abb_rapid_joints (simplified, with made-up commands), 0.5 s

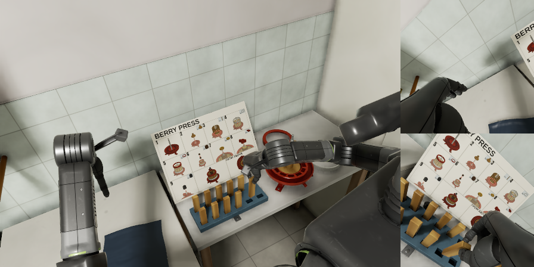R joints 54 24 -63 121 25 -109 74, 422 -56 142, 0 0 -100, 100 -10 0, 0, tips 15 35 124, 17 57 126, 6 45 63, -10 41 57, -21 41 51. L joints 78 57 -44 87 65 -90 20, 551 393 337, 0 0 -100, -100 0 0, 96, tips 15 12 123, 21 -106 124, 4 -106 125, -13 -107 122, -28 -104 102. Torso joints 317. Base. Camera -66 387 883, 69 -37 -62, -54 -83 -10
T_ROB_R: MoveAbsJ [54.4,23.6,-62.7,121.4,24.9,-109.1,74.3], v10, fine, tool0;
T_ROB_R: g_MoveTo 0.3;
T_ROB_R: Set_thumb [14.6,35.2,124.3];
T_ROB_R: Set_index [17.0,56.5,125.7];
T_ROB_R: Set_middle [6.5,44.6,63.2];
T_ROB_R: Set_ring [-10.2,41.3,56.7];
T_ROB_R: Set_little [-21.5,40.6,51.5];
T_ROB_L: MoveAbsJ [78.0,56.6,-43.6,86.9,64.8,-89.9,19.6], v10, fine, tool0;
T_ROB_L: g_MoveTo 96.0;
T_ROB_L: Set_thumb [15.0,12.0,123.1];
T_ROB_L: Set_index [21.1,-105.6,124.2];
T_ROB_L: Set_middle [4.0,-106.2,125.3];
T_ROB_L: Set_ring [-12.6,-106.9,121.5];
T_ROB_L: Set_little [-28.2,-104.4,102.2];
Set_torso [317.1];
Set_base [0.0,0.0,0.0];

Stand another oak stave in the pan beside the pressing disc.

T_ROB_R: MoveAbsJ [49.9,51.0,-50.6,136.8,44.5,-90.2,53.7], v300, fine, tool0;
T_ROB_R: g_MoveTo 0.0;
T_ROB_R: Set_thumb [17.6,50.2,119.4];
T_ROB_R: Set_index [18.1,42.0,120.7];
T_ROB_R: Set_middle [6.5,44.7,62.9];
T_ROB_R: Set_ring [-10.2,43.3,55.7];
T_ROB_R: Set_little [-21.5,41.6,50.5];
T_ROB_L: MoveAbsJ [77.9,56.7,-43.5,86.9,64.9,-89.7,19.5], v10, fine, tool0;
Set_base [-0.1,-0.1,0.0];
